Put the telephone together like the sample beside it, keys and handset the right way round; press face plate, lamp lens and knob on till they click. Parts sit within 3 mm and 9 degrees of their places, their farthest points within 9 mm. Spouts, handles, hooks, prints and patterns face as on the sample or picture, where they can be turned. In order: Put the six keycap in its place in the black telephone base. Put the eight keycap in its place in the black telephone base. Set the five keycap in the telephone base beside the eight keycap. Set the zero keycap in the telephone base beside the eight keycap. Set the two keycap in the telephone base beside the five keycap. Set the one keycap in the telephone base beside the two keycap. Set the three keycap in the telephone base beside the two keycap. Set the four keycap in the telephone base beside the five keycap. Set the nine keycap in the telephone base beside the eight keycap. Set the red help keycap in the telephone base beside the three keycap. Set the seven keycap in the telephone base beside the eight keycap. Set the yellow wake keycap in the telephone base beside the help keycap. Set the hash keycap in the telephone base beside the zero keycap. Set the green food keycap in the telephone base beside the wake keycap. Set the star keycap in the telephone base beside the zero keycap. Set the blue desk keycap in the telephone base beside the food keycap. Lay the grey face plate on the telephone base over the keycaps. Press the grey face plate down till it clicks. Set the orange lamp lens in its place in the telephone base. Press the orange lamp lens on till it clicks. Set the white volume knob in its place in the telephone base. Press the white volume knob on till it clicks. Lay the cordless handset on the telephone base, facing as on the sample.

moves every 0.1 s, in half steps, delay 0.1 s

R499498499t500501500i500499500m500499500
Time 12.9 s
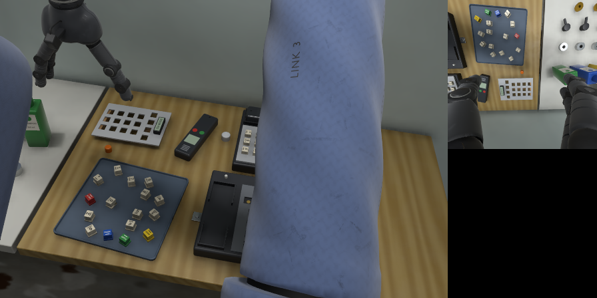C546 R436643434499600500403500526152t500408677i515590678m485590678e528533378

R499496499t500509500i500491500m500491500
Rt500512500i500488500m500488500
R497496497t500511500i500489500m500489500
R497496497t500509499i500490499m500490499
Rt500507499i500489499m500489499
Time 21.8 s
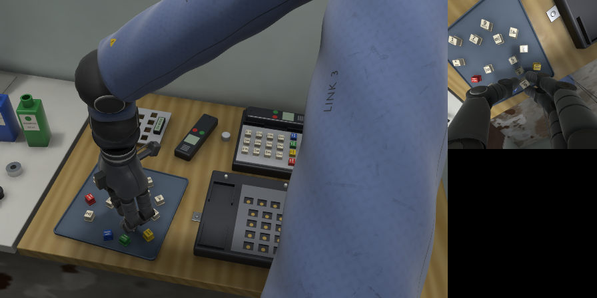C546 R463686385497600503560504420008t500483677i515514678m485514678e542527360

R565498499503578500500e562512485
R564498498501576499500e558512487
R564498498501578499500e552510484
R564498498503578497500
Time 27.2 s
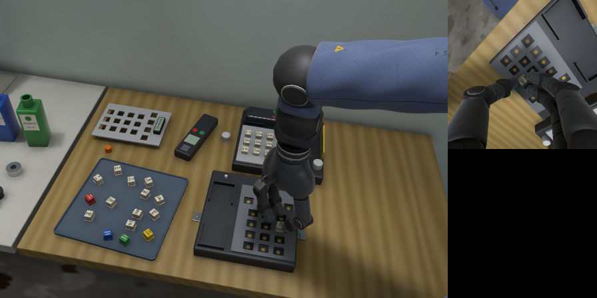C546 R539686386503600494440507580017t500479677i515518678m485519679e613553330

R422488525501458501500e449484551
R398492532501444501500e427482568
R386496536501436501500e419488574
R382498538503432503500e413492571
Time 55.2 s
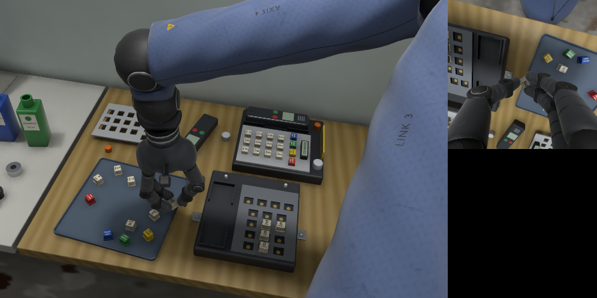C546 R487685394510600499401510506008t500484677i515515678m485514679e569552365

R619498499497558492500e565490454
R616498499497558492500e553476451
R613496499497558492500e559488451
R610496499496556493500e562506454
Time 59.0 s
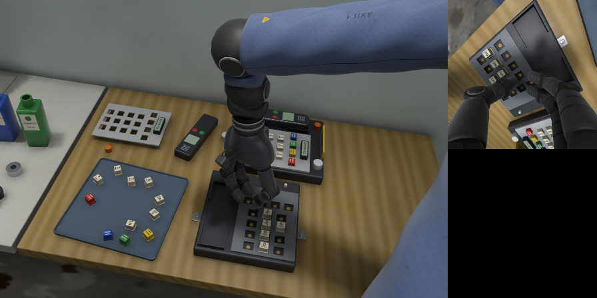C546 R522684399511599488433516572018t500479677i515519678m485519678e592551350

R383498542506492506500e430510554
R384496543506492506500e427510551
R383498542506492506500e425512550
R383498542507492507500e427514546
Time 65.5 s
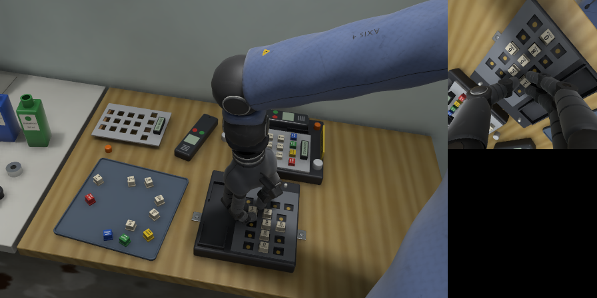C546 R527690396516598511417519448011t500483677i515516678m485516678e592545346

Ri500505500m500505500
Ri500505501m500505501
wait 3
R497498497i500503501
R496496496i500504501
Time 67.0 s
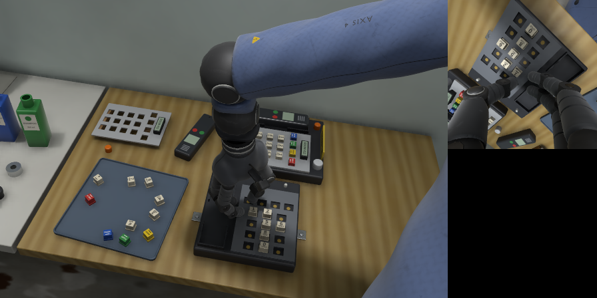C546 R518685396514599507411516458018t500479677i515520678m485520678e589542346

R377496502496546513500e445522553
R376498501496550513500e445530553
R377500500499548513500e448534550
R385512499499544513500e457540547
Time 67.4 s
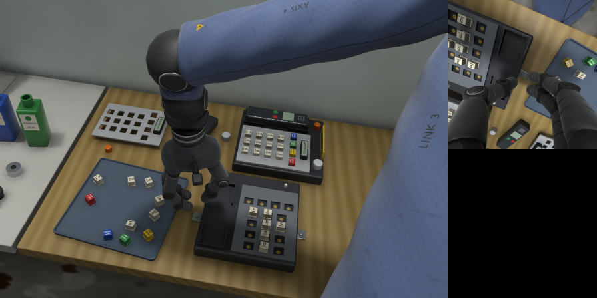C546 R492685396508600501401508491018t500479677i515519678m485519678e575545358

R401522501500538511500e462544544
R435526501500526508500e480540531
R465520499500512506500
R486510497501504504500
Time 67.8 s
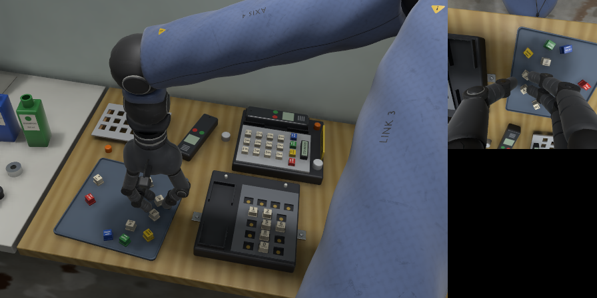C546 R474690396501600499401501515018t500479677i515519678m485519678e565554368

hold
hold
hold
R501508499
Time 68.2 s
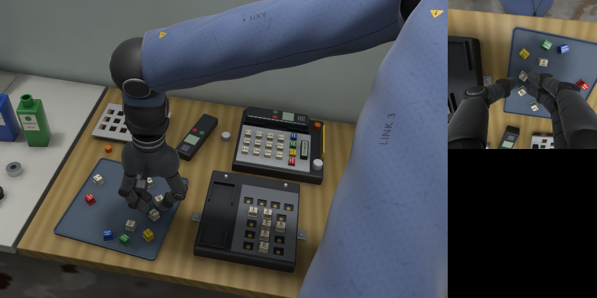C546 R473690396500600500401500516018t500479677i515519678m485519678e566554368

R504520499
R504526499
R500526500
R499520499
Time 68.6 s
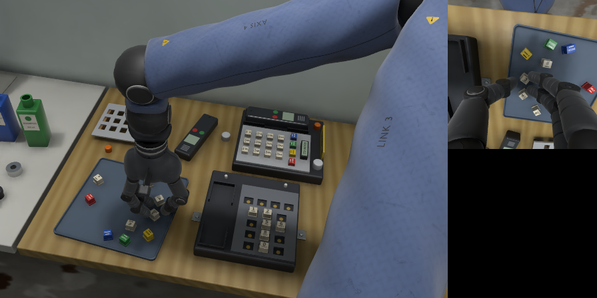C546 R474695396500600500401500516018t500479677i515519678m485519678e566557369

R497514497t500504500i500496500m500496500
Rt500505500i500495500m500495500
Rt500505500m500495500
Rt500505500i500495500m500495500
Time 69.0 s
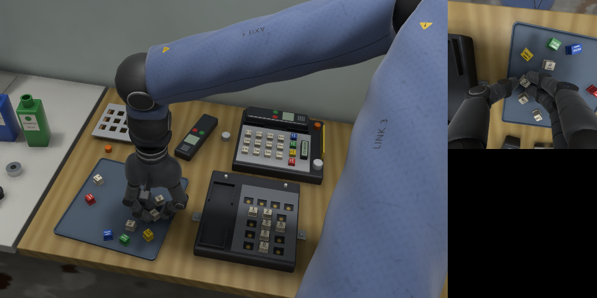C546 R474698396500600500401500516011t500483677i515516678m485516678e566560370

Rt500500499i500495500m500499500
Rt500502499i500499499m500498499
Rt500504498i500499498m500497498
R499490499i500500499m500498499
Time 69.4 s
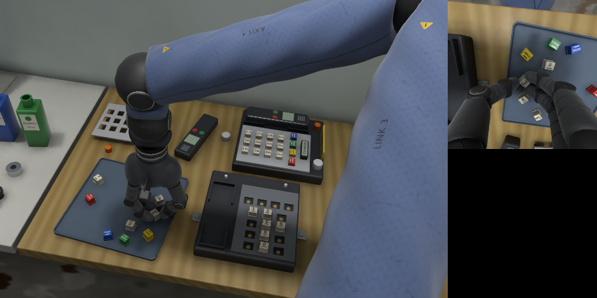C546 R474698396500600500401500516009t500483677i515514678m485514678e566560370

R499478499501498499500i500499500e499484493
R504458499501490499500i500498500m500498499e501468484
R510444499499480499500e508458477
R521448498500462497500e513458473
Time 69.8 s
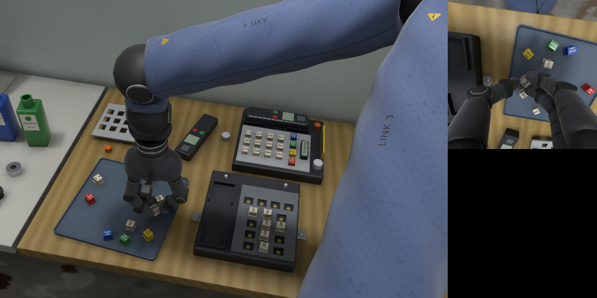C546 R475691396500600500401500510008t500484676i515515678m485515678e566556368

R532464495500444494500e515462473
R540480497500434494500e515470476
R542492497500426494500e517474477
R544498495501424496500e518478476
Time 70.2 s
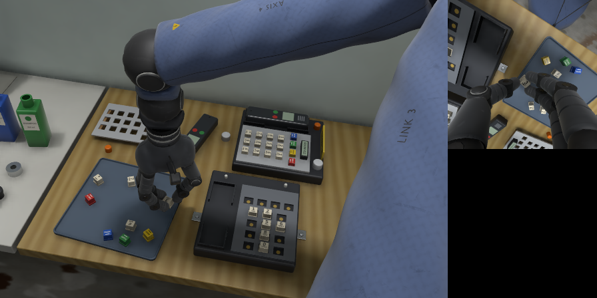C546 R483685396503600501405503468008t500484676i515515678m485515678e569547362

R545498494503424494500
R547496495504424496500
R544498495504422496500e534488471
R545498497506422497500e539486466
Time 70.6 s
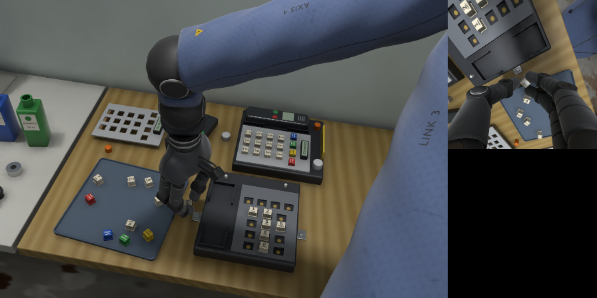C546 R493685395504600506438507422008t500484676i515515678m485515678e574542357

R545498494506424497500e546492464
R545498494506424497500e556498460
R545498494504424499500e560502456
R544498495506424500500e565508451
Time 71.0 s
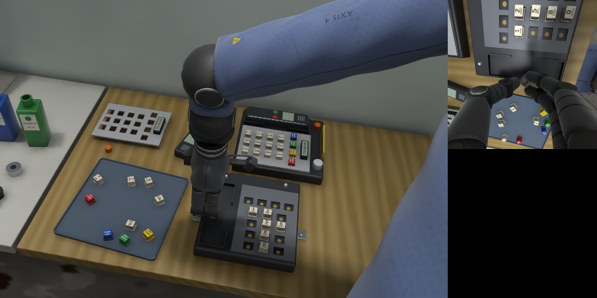C546 R504685394501599512492512401008t500484676i515515678m485515678e584539348

R547496495506422500500e569510447
R547496495504422501500e570514446
R545498497506424503500e569516444
R547498498504424504500e566518444
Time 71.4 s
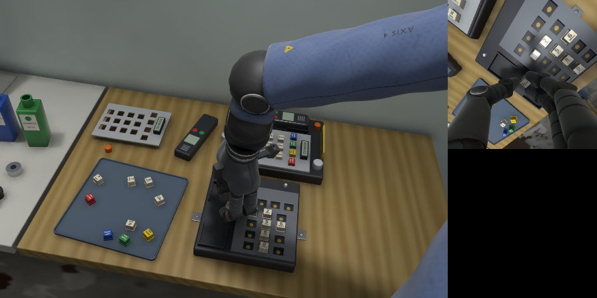C546 R514685394492599513547515413008t500484676i515515678m485515678e597541337

R545498497504424504500e558518447
R545498497504424504500
R545498497503422506500
R547496498501424504500e529510467
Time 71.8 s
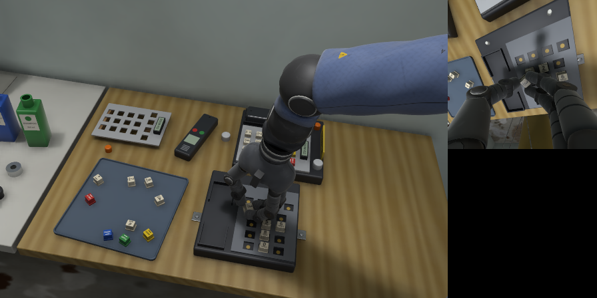C546 R524685393482598509586520453008t500484676i515515678m485515678e610544326

R545496500501424504500e520506477
R542498500501424504500i500497499e525524486
R542498500500426506500e521530496
R541498498499430504500e518536504
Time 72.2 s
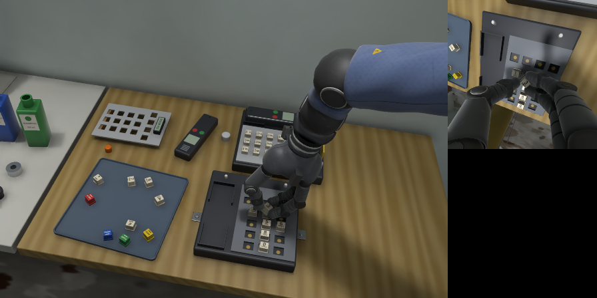C546 R535685393476597498597524507008t500484676i515515678m485515678e616546320

R537498500497436503500e520550511
R525504497499454501500e518554513
R516508498499472501500e516548513
R506510500500486500500e507532513
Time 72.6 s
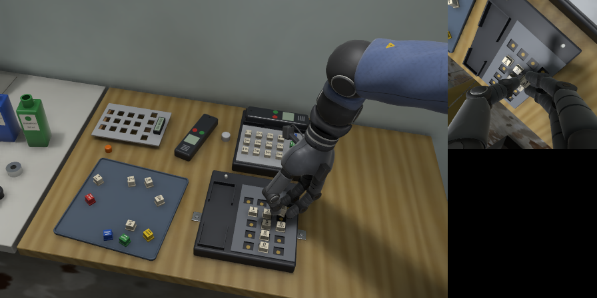C546 R542686393476596487586527544008t500484676i515515678m485515678e620555321

R499510499e501518510
R496504499
R497500497
hold
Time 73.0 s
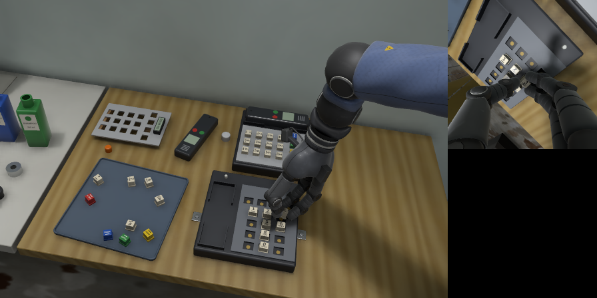C546 R542688393476596486584527548008t500484676i515515678m485515678e621559322

hold
R499500499501496501500
R499502499503494503500
R499504499503496503500
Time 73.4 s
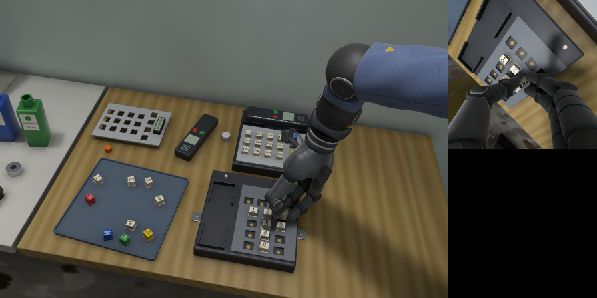C546 R543688393476596486583528549008t500484676i515515678m485515678e621559322

R499504499501498501500
R500502500
R501500501t500502500m500498500
Rt500501500i500499500m500499500
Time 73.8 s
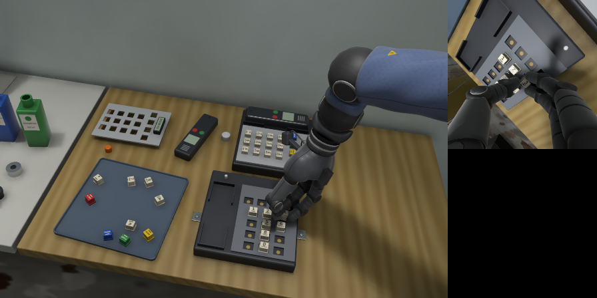C546 R543690393475596487582528551008t500484676i515515678m485515678e622560322

R500498500t500499500i500501500m500501500
Rt500498500i500503500m500502500
Rt500497500i500504500m500504500
hold
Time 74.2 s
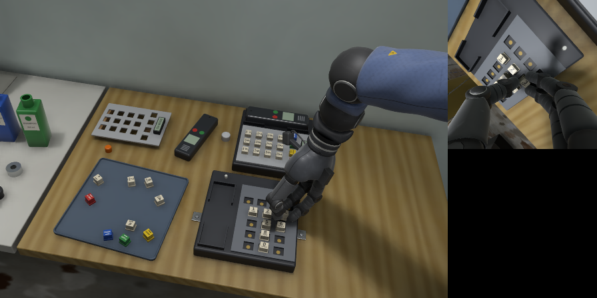C546 R543690393475596487582528551011t500482677i515516678m485516678e622561322

Rm500502500
Rt500499500
Rm500501500
hold
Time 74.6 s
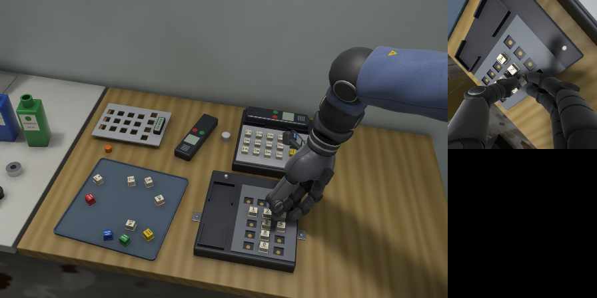C546 R543690393475596487582528551016t500480677i515519678m485518678e622561322

R499496499
R500494500
R500490500
R499480499
R496474499t500499500
R492480500501498499500
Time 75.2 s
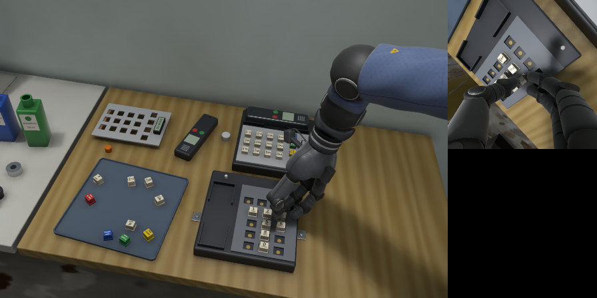C546 R544687393475596487582528551016t500480677i515519678m485519678e622559320

R482488502500496497500
R458490506501490496500
R431490510504484493500
R405494513506478491500e431474573
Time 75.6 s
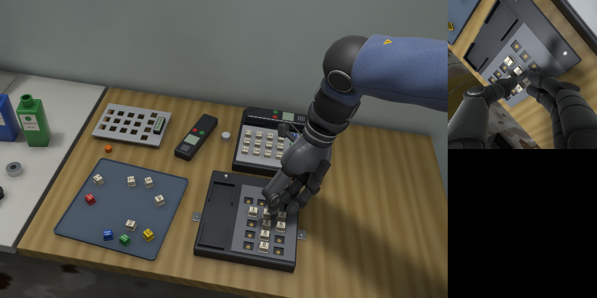C546 R539685394477596487580526554017t500479677i515519678m485519678e619557324

R388496516507474490500
R384496518508472489500
R384498518510470490500
R384498518511472491500e402478574
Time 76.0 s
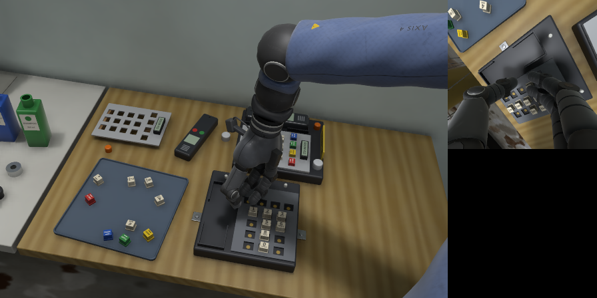C546 R518684398487598488570517569017t500479677i515519678m485519678e601551341

R386498516510472493500e397478567
R386498516510472493500
R388502516510472493500
R401514515511476494500
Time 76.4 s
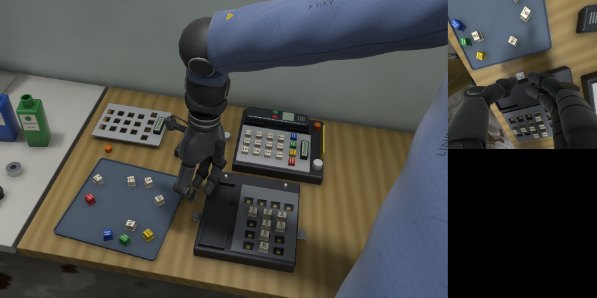C546 R493685402496600493554508584017t500479677i515519678m485519678e578546357

R419526511510482496500
R449526506507488499500
R475516503503494500500
R492506500501498501500
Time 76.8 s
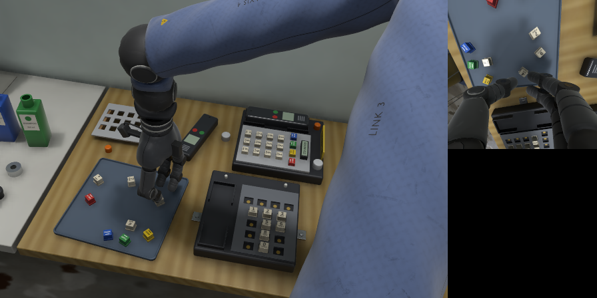C546 R476689405500600499542501591017t500479677i515519678m485519678e561547366

R496500499
hold
hold
R496508496
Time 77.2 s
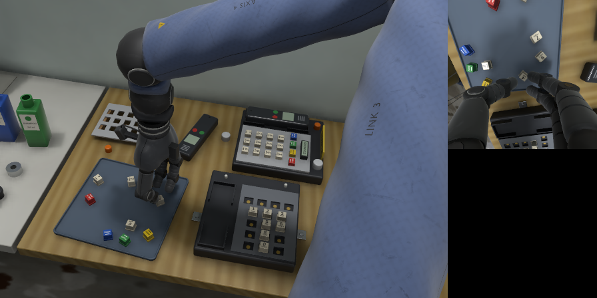C546 R475690405500600500541500591017t500479677i515519678m485519678e560548367

R494518494501502499500e494510509
R496526496e492516511
R497528497e496520513
R499522499
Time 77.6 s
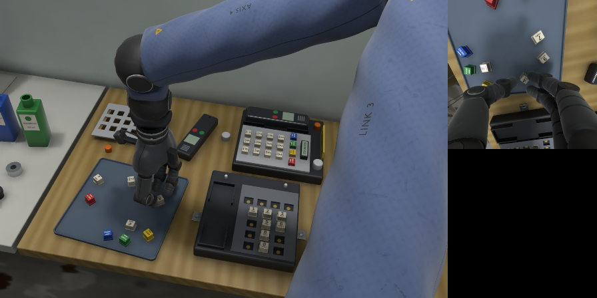C546 R474695405500600500542500591017t500479677i515519678m485519678e559551369

R499512499t500505500i500495500m500496500
R499504499t500506500m500495500
Rt500506500i500494500m500495500
Rt500506500i500494500m500495500
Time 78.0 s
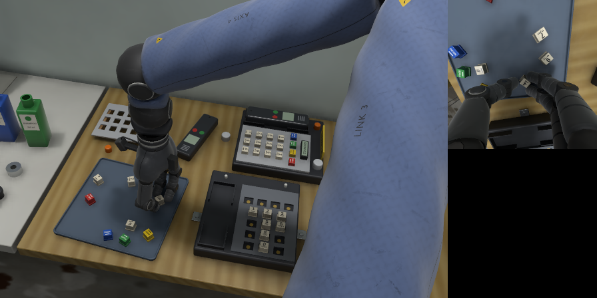C546 R474698405500600500542500591011t500483677i515516678m485517678e559552370

Rt500503499i500498499m500498499
Rt500504498i500498499m500497499
Ri500498498m500497498
R499490499
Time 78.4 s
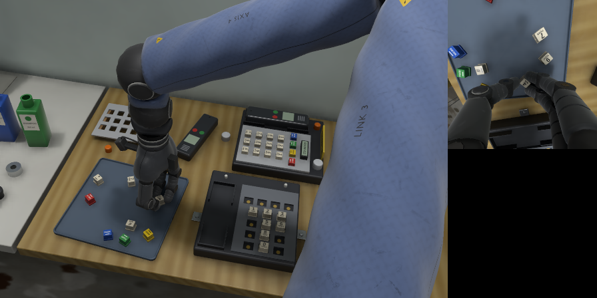C546 R474698405500600500542500591008t500484677i515514679m485516679e559552370

R499476499500502500500
R503454497500510500500
R508442494499522501500
R520448491497542500500
